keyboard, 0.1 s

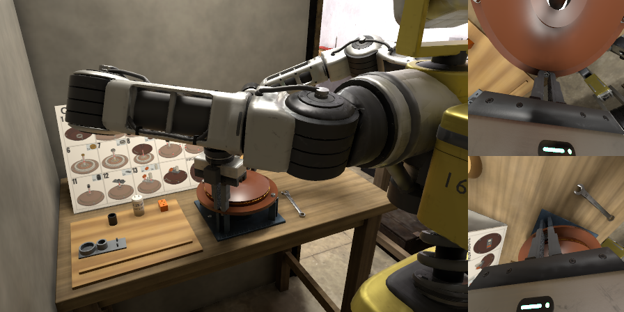R 43 452 888, 0 100 1, 88 0 -48, 9. L -34 453 696, 0 100 0, 88 0 -48, 9. Base. Camera 542, 0 42 91, 100 1 0

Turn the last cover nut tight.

R> s1 e10 x3 L> a1 e10 x3
